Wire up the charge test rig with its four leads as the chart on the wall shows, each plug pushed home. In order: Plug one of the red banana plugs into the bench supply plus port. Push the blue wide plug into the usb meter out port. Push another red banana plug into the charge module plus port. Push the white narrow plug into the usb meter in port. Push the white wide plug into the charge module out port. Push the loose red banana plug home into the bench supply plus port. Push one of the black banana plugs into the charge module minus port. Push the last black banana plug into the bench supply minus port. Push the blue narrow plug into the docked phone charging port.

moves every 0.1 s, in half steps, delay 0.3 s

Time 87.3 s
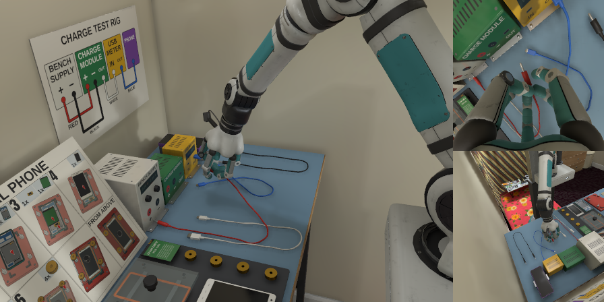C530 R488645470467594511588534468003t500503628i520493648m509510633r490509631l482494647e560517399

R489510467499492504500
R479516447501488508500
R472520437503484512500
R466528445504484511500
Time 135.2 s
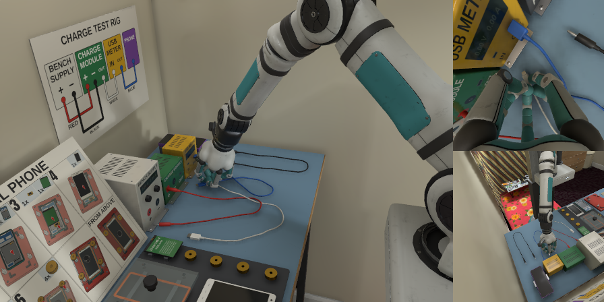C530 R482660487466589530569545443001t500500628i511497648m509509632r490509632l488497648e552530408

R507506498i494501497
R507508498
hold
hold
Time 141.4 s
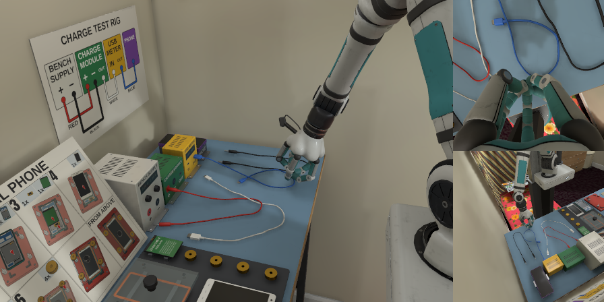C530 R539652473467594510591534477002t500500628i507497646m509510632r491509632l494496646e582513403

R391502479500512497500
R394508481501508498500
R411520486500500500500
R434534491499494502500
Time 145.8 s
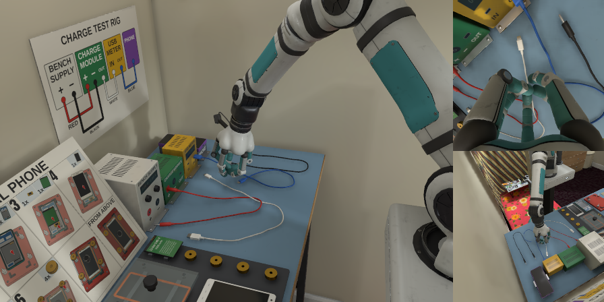C530 R497652481475596509591527468002t500500628i512496647m509510632r490509632l489496647e560524407

R457508531506528509500
R459512529504526508500
R467518525502520507500
R478520513
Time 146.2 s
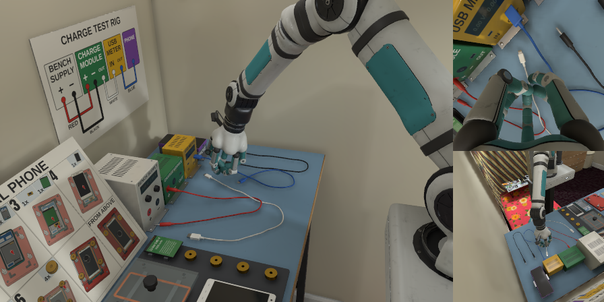C530 R491652486473595515585531457002t500500628i512496647m509510632r490509632l489496647e558526408

R488522503
R496520499
R501518498
R504510498
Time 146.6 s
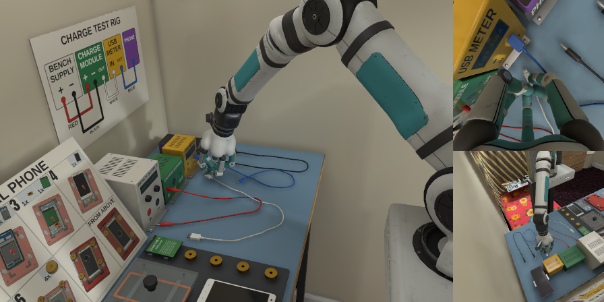C530 R484656491472594519578534447002t500500628i512496647m509510632r490509632l489496647e554531410

hold
R504500498
hold
hold
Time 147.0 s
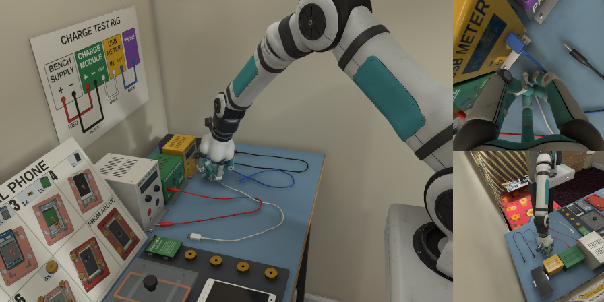C530 R484659491472594519578534448002t500500628i512496647m509510632r490509632l489496647e552534412

R504502498
R504504498
R504506498
hold
Rl499500499
R502502497
Rl498501499
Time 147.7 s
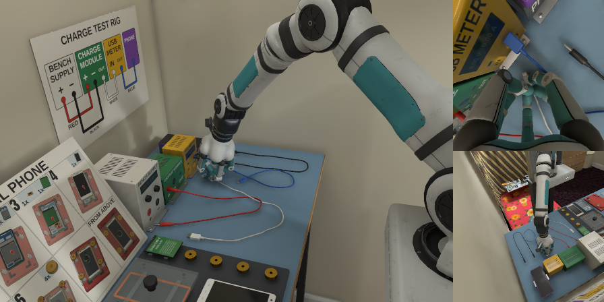C530 R484660491472594519578534448002t500500628i512496647m509510632r490509632l489496647e552534412

hold
Rl499501501
R504502498i499501500l500500501
R502502497l501500501
R502502494499498502500l502500500
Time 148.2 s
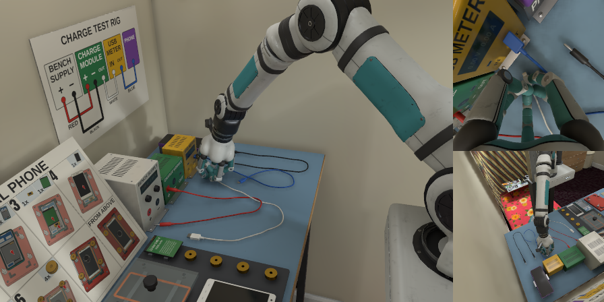C530 R484660491472594519578534448002t500500628i512496647m509510632r490509632l487497646e552534412

Ri499502499l503499500
R504502495500498500500l504499500
Ri498502498l504499499
Ri497502498
R505500496i496502497l502500498
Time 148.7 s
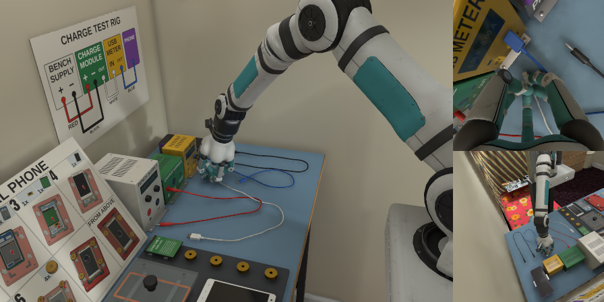C530 R484660491471594519578535448002t500500628i512496647m509510632r490509632l488496647e552534412

R503500492500498500500i495502497l499501499
R501502488500496500500i494501497l497501500
R500502483500492500500l497502499
R501500476499486502500
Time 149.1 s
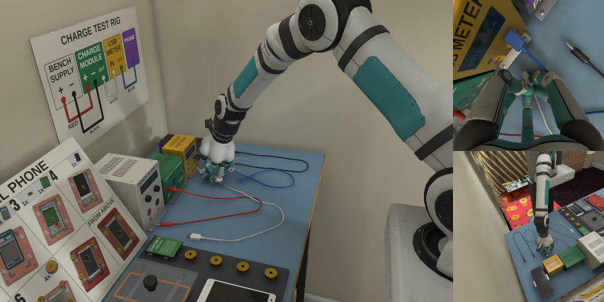C530 R484660490471594519579534449002t500500628i512497646m509510632r490509632l489495647e552534412

R500500470499484502500
R501500466500482500500
R503500465500482500500
R508500466499482502500i503500502l504499500
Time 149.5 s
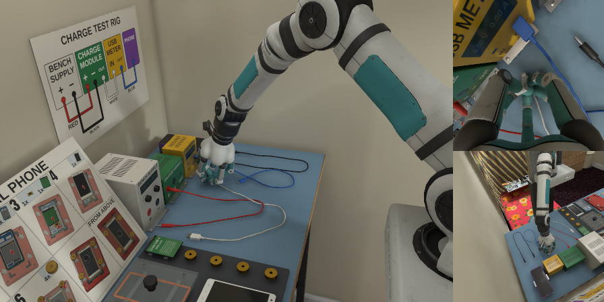C530 R483660486470594517582534455002t500500628i509497645m509510632r490509632l486497646e552533411

R513500470499482502500i505499503l506498500
R516500472500484500500i507499504l506497500
R518502476500486500500i506500503l504500500
R516502482499488502500i502501501l500501500
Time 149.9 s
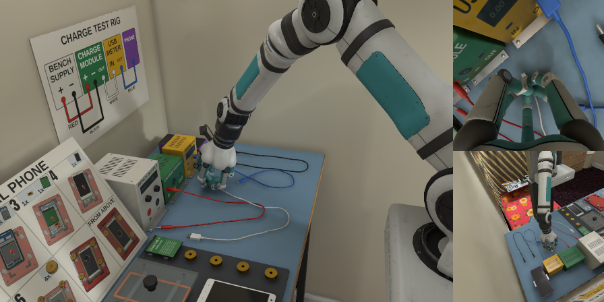C530 R484660479468594513587534466002t500500628i510496646m509510632r490509632l487496646e553530409

R511504488i497504498l498502500
Ri494506496
hold
R504500498500500500500
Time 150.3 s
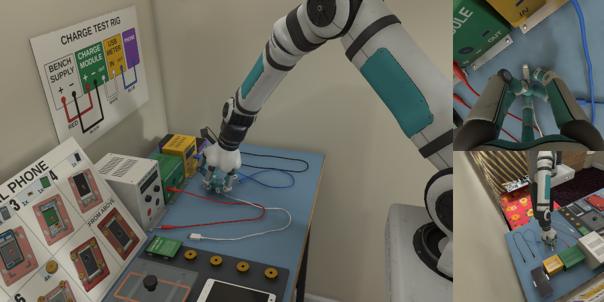C530 R486660475467594510590535474002t500500628i517493650m509510632r490509632l491495647e555528407

Ri497503498
Ri498503498
hold
hold
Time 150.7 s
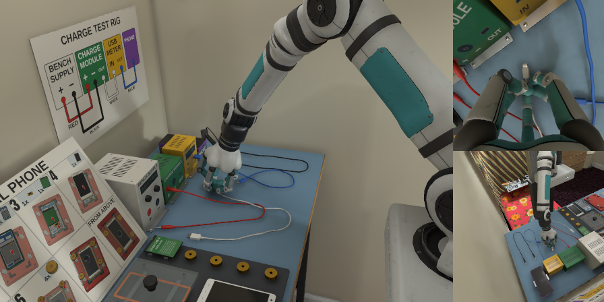C530 R486660475467594510590535475002t500500628i512498646m509510632r490509632l489496647e555527407

R504502498
hold
R502502497
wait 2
Rl499500500
R504500498
R506492502
R506486509
R501488528
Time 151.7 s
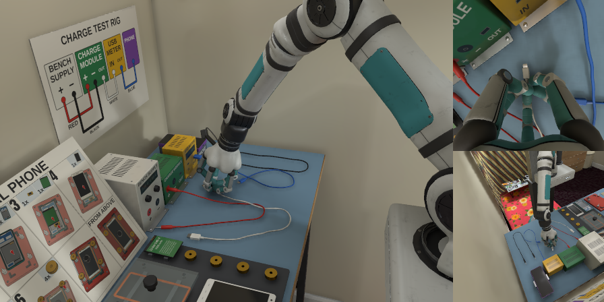C530 R486660475467594510590534474002t500500628i511499645m509510632r490509632l489496646e555527407

R498496543
R496506539
R494512525
R497510510
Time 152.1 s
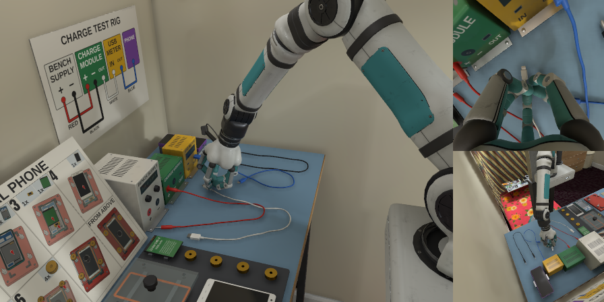C530 R486658478467594510590535474002t500500628i511499645m509510632r490509632l488496646e555528408

R501510496
R500504480
R497502470
R498500466
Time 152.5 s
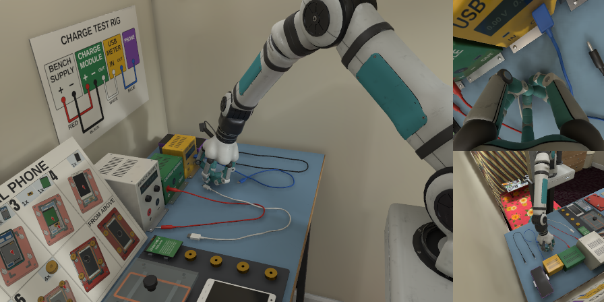C530 R485660485467594510590534474002t500500628i511499645m509510632r490509632l488496646e554532412

R499500464
R500500470
R499500477
R501502486
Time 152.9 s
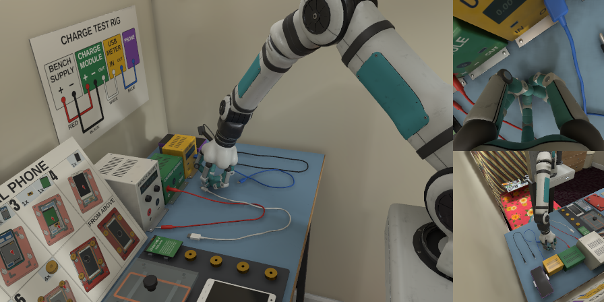C530 R484660480467594510590535474002t500500628i511499645m509510632r490509632l489496646e554530410

R503500492
R507488498
R508474499
R509464494
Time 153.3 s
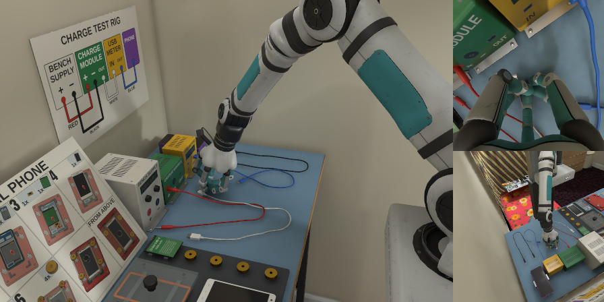C530 R483660475467594510590535474002t500500628i511499645m509510632r490509632l489496646e553529407

R507462488
R504476491
hold
hold
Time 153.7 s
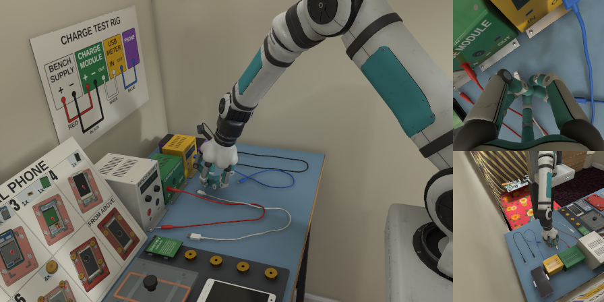C530 R484656475467594510590535474002t500500628i511499645m509510632r490509632l488496646e555526405

hold
R499482494499504502500t500485508i524492508m504508500r497509500l474492508
R497468490499510502500t500463511i578473501l421474499
R492468487500514500500t500469505i598465482l403468481
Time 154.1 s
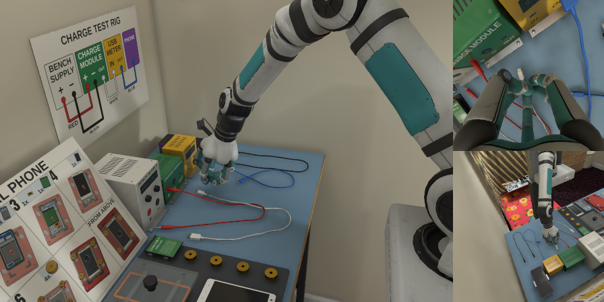C530 R484653474467594510590535474002t500500628i511499645m509510632r490509632l488496646e556524404

R491480486498518499500t500485497
R490490487498518499500t500502495
R491498488499516502500t500506497
R494500491499512502500t500504499i505498496l496499496
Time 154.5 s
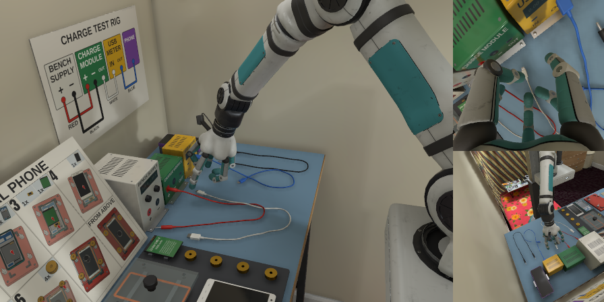C530 R483648472467594512588535468031t500471638i573478652m512516632r488517632l425476652e557521401

R499500494500508500500t500502499
R502500497t500504499
Rt500502498i498501502m498497498r502497498l499500499
Rt500501500i499500500m500500501r499500500l497499497
